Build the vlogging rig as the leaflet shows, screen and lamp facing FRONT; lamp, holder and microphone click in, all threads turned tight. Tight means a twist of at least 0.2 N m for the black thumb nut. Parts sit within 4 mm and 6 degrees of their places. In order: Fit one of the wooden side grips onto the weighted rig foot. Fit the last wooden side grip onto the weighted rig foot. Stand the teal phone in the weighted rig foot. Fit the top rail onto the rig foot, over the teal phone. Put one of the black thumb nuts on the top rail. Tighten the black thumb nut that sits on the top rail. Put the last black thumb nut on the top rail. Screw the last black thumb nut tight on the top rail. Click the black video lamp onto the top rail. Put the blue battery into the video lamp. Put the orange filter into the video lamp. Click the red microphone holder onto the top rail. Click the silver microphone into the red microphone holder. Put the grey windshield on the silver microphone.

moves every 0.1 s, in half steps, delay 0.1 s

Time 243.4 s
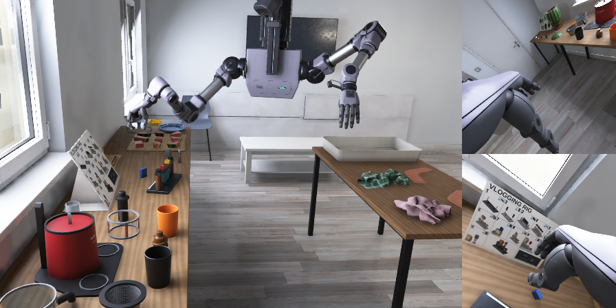C516 R392608722501600499400501507038t515520624i523574626m505574625r489540566l473538559e447600785 L619585665500600500522500598096t515512623i526395624m505394625r484394622l460398603e669493743

B485439456
B484438455
B484440457
B486446461
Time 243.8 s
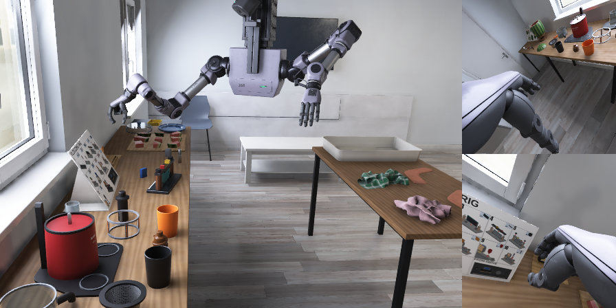C516 R357608760501600499402501521038t515520624i523574626m505574625r489540566l473538559e417600818 L573585672500600500535500594096t515512623i526395624m505394625r484394622l460398603e630493743

B489456468
B492468476
B496481486
hold
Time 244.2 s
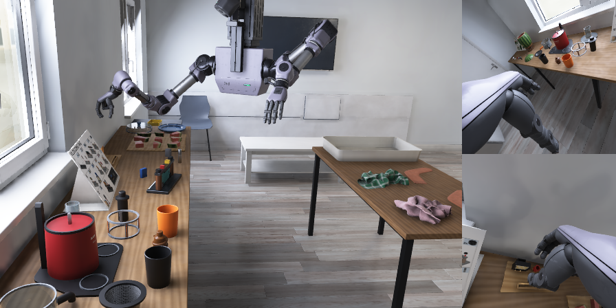C516 R338608784501600499404501529038t515520624i523574626m505574625r489540566l473538559e406600834 L547585679500600500543500591096t515512623i526395624m505394625r484394622l460398603e613493745

hold
hold
hold
hold
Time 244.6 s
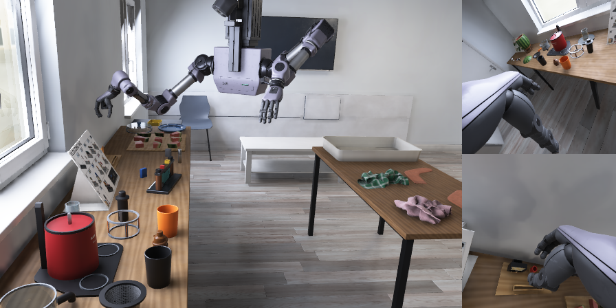C516 R337608787501600499404501530038t515520624i523574626m505574625r489540566l473538559e405600836 L544585680500600500543500590096t515512623i526395624m505394625r484394622l460398603e611493745

hold
R491520504500494500500t500501500i500499500m500499500
R482542508500488500500
R472566516500480500500
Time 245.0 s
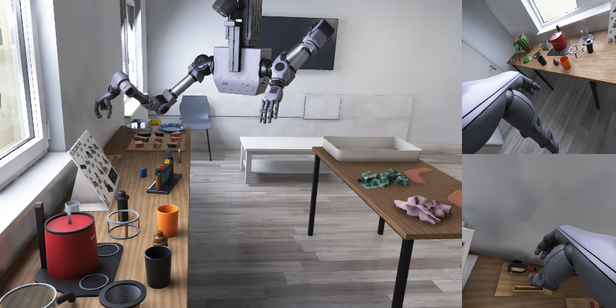C516 R335612787501600499403501526037t515521624i523573626m505573625r489540566l473538559e405601839 L544585680500600500543500590096t515512623i526395624m505394625r484394622l460398603e611493745

R465580518500476500500
R462588520500474502500
R460592519500472502500
R460594521500470502500
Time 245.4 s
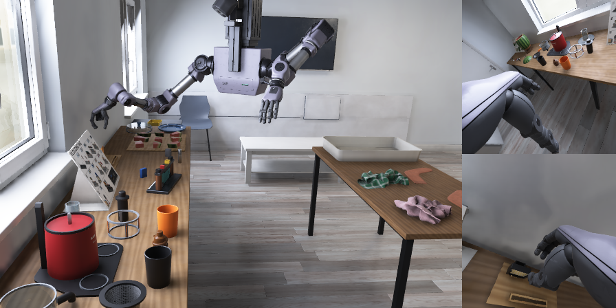C516 R327630791501600500400501507037t515521624i523573626m505573625r489540566l473538559e405602849 L544585680500600500543500590096t515512623i526395624m505394625r484394622l460398603e611493745

R460592519500472502500
R469586517500478502500
R477580511500484502500
R488564505500490502500
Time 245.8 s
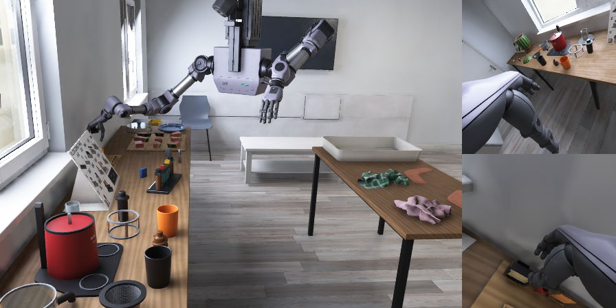C516 R320648795500600500400500491037t515521624i523573626m505573625r489540566l473538559e406604852 L544585680500600500543500590096t515512623i526395624m505394625r484394622l460398603e611493745

R496546501
R500524500
R500508500
hold
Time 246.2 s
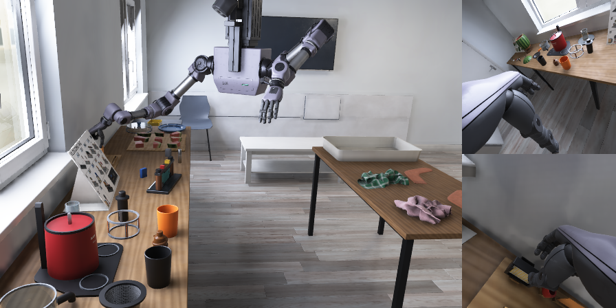C516 R320654795500600500401500489037t515521624i523573626m505573625r489540566l473538559e408605851 L544585680500600500543500590096t515512623i526395624m505394625r484394622l460398603e611493745

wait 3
R500500498
R501498496
hold
hold
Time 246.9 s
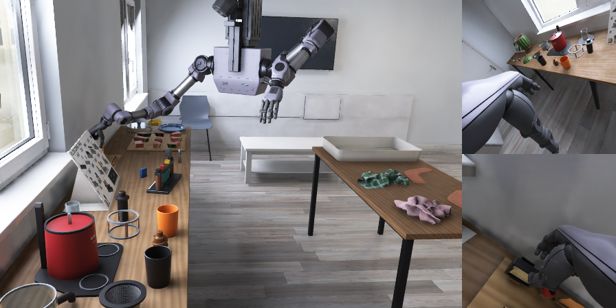C516 R320654795500600500401500489037t515521624i523573626m505573625r489540566l473538559e408605851 L544585680500600500543500590096t515512623i526395624m505394625r484394622l460398603e611493745

hold
R502516500500502498500
R502532500
R502540500
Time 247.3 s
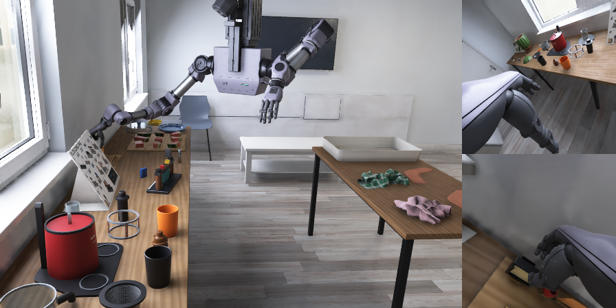C516 R320657795501600500401501490037t515521624i523573626m505573625r489540566l473538559e409606849 L544585680500600500543500590096t515512623i526395624m505394625r484394622l460398603e611493745

R500538500
R500536500
R500530500
R500516500
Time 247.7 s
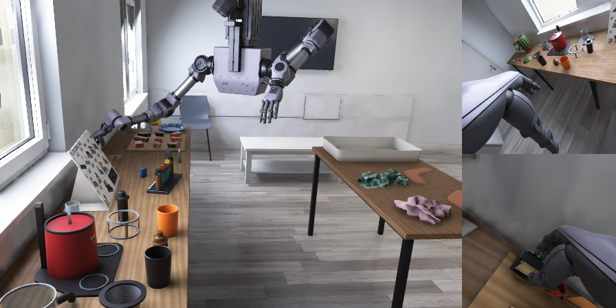C516 R320664795501600500401501490037t515521624i523573626m505573625r489540566l473538559e410607847 L544585680500600500543500590096t515512623i526395624m505394625r484394622l460398603e611493745

hold
R500500500
hold
Rt500501500i500498500m500498500
Rt500504500i499494500m500495500
Rm500495500
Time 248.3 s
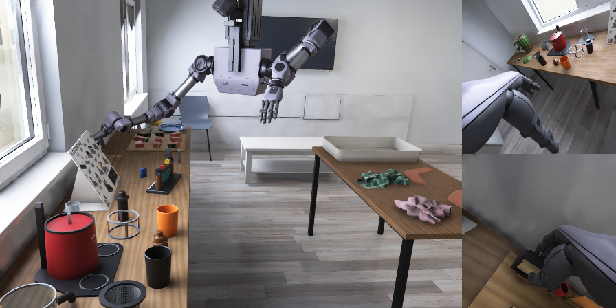C516 R320665795500600500401500490035t515521624i523572626m505572625r489540566l473538559e411608846 L544585680500600500543500590096t515512623i526395624m505394625r484394622l460398603e611493745

Rt500504500i499494500m500495500
Rt500504500i499494500m500495500
Rt500504500i499494500m500495500
Rt500504500i499494500m500495500
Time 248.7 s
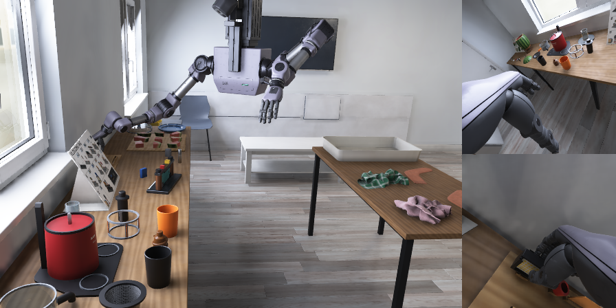C516 R320665795500600500401500490023t515526624i522564626m505565625r489540566l473538559e411608846 L544585680500600500543500590096t515512623i526395624m505394625r484394622l460398603e611493745

Rt500504500i499494500m500495500
Rt500504500i500498500m500495500
Rt500499500i500499499m500494500
Rt501510498i499492498m500496498
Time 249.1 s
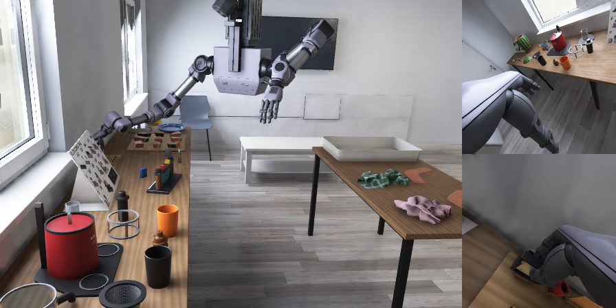C516 R320665795500600500401500490017t515528625i522560626m505561626r489540566l473538559e411607846 L544585680500600500543500590096t515512623i526395624m505394625r484394622l460398603e611493745

Rt503530488i499482493m500487493r500500497l500500498
Rt506547476i498475489m500481488
Rt507549471i498473486m500478486r500500497l500500497
R500496500t508549471i498472486m500477486r500500497
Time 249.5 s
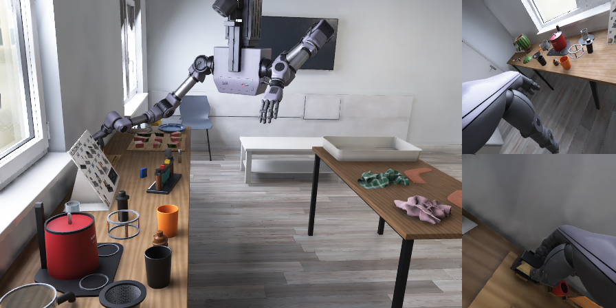C516 R320665795500600500401500490013t514530624i521558626m505559625r489540563l473538557e411608846 L544585680500600500543500590096t515512623i526395624m505394625r484394622l460398603e611493745

R500476500r500500497l500500498
R502454500500498500500m500476486l500500498
R515446497500482500500i498471486r500500497l500500498
R534452494500464500500
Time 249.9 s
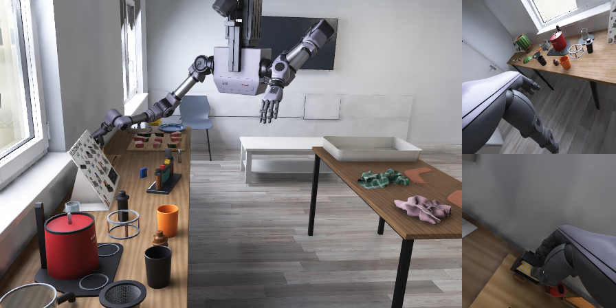C516 R321659794500600500401500488013t514531624i521559626m505559625r489540560l473538555e409606851 L544585680500600500543500590096t515512623i526395624m505394625r484394622l460398603e611493745

R550466489500448500500r500501497l500501498
R559476487500438500500
R562484488500434498500
R562484488500434498500i498471485r500501499l500501499
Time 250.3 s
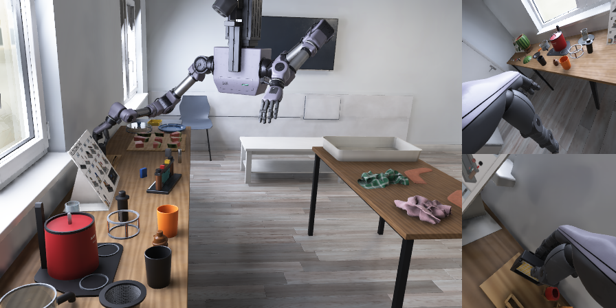C516 R332652792500600501412500452013t514531624i521559626m505559625r488541557l473538553e408602867 L544585680500600500543500590096t515512623i526395624m505394625r484394622l460398603e611493745

R561482486499434498500
R561482486499434498500
R561484488498434500500r500501499l500501499
R561484488498434500500
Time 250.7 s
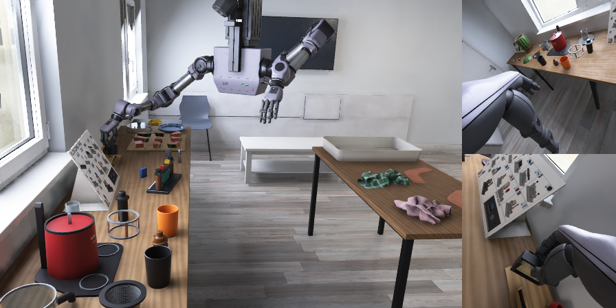C516 R344649790500600501444501417013t514531624i521559626m505559625r488542556l472539552e404593878 L544585680500600500543500590096t515512623i526395624m505394625r484394622l460398603e611493745

R561482488499434498500
R561482486499434498500
R563482486500432498500
R561484488500434498500
